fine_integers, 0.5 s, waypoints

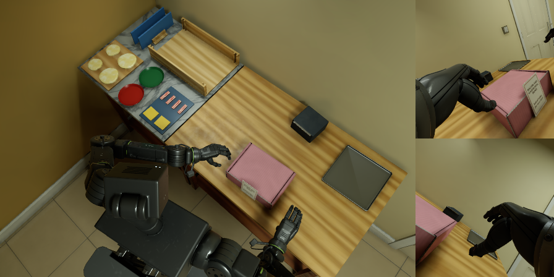R 351 -317 150, 74 5 -67, 67 -9 73, 70, tips 13 -2 104, 18 81 106, 3 80 106, -10 81 102, -23 79 90. L 422 -1 162, 21 -56 -80, -76 43 -49, 38, tips 13 -14 104, 18 -64 106, 4 -66 105, -10 -65 102, -23 -65 92. Base. Camera 11 -268 1382, 34 28 -90, 51 -86 -7
35132,-31681,14998,18183,16872,8496,6985,1263,-187,10446,1754,8066,10564,348,8049,10559,-1044,8121,10221,-2277,7946,8998,42246,-130,16249,13332,-25934,9524,3840,1300,-1395,10432,1781,-6415,10563,353,-6576,10544,-1022,-6457,10177,-2308,-6495,9159,0,0,0

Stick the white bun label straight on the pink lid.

35145,-31696,15001,18210,16838,8604,6986,1271,-178,10449,1750,8085,10560,349,8130,10482,-1040,8140,10219,-2377,8186,8945,41158,-6993,14754,16383,-23109,5628,3167,1301,-1774,10383,1780,-6010,10511,352,-6242,10544,-1023,-6195,10175,-2314,-6462,9154,9,-2,1
